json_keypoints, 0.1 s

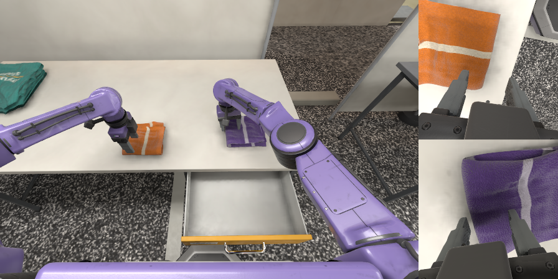R 649 -97 818, 0 -17 -98, 1 -98 17, 61. L 517 295 882, 0 0 -100, -100 -1 0, 59. Base. Head 0 54. Camera 123 0 1453, 58 0 -81, 0 -100 0
{"right": {"points": [648.4, -76.5, 936.0, 648.4, -57.5, 810.8, 649.3, -137.0, 824.8]}, "left": {"points": [516.3, 294.9, 1001.9, 477.3, 294.1, 881.8, 556.0, 294.9, 882.1]}, "base": [0.0, 0.0, 0.000], "head": [-0.001, 0.950]}

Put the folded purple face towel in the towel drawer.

{"right": {"points": [648.5, -76.5, 922.6, 648.6, -57.5, 797.4, 649.4, -136.9, 811.3]}, "left": {"points": [516.2, 294.6, 1002.1, 477.3, 293.8, 881.9, 556.0, 294.6, 882.2]}, "base": [-0.2, 0.0, 0.000], "head": [-0.003, 0.950]}
